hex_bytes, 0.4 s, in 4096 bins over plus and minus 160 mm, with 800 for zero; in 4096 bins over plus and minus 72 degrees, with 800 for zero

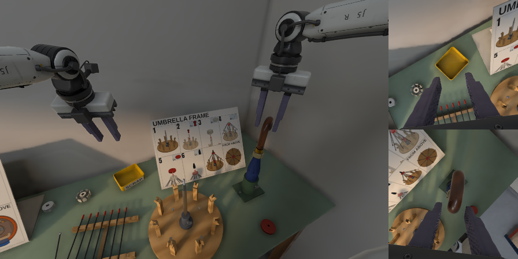R 226 274 438, 0 100 0, 83 0 -56, 42. L -276 315 430, -2 94 33, 100 0 6, 44. Base. Camera 600, 0 56 83, 100 0 0

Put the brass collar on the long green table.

7F9803A1D800800800ACE800800800800800800A72800800800
